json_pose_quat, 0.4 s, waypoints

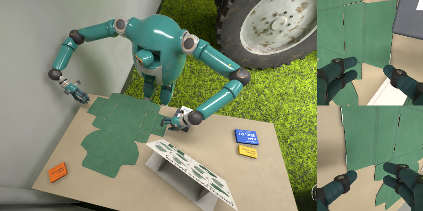R 493 -325 90, 4 61 -79, -19 78 60, 40, tips 0 -29 145, 12 28 147, -12 28 147. L 417 272 91, 8 -59 -80, -10 80 -60, 40, tips 0 29 145, 12 -28 147, -12 -28 147. Base. Camera 787 402 898, -50 -25 -83, -44 90 0
{"right": {"position": [0.493, -0.325, 0.090], "rotation": [0.050, -0.084, 0.942, 0.321], "gripper": 0.040, "thumb": [0.000, -0.029, 0.145], "index": [0.012, 0.028, 0.147], "middle": [-0.012, 0.028, 0.147]}, "left": {"position": [0.417, 0.272, 0.091], "rotation": [0.021, -0.058, 0.948, -0.313], "gripper": 0.040, "thumb": [0.000, 0.029, 0.145], "index": [0.012, -0.028, 0.147], "middle": [-0.012, -0.028, 0.147]}, "base": [0.000, 0.000, 0.000]}

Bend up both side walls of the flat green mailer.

{"right": {"position": [0.472, -0.327, 0.037], "rotation": [0.048, -0.083, 0.940, 0.329]}, "left": {"position": [0.396, 0.262, 0.041], "rotation": [0.011, -0.061, 0.945, -0.320], "thumb": [0.000, 0.030, 0.145], "index": [0.012, -0.028, 0.146], "middle": [-0.012, -0.028, 0.146]}}
